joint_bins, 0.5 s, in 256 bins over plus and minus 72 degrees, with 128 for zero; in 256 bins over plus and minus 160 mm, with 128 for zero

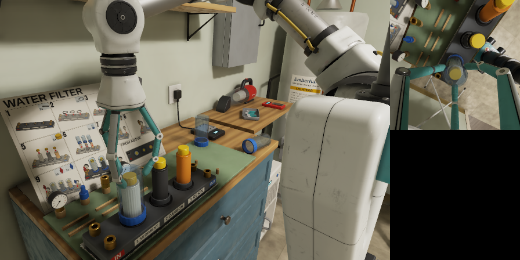R joints 133 3 -112 98 -50 70 70, 363 150 156, 0 0 -100, -99 -17 0, 49, tips 0 -30 198, 27 14 199, -28 16 199. Torso joints 323. Base. Camera -37 363 433, 66 -65 -38, -70 -71 2

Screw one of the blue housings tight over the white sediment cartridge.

145 121 111 131 150 114 211 50 128 128 128 129 127 128 128 129 129 128 128 128 128
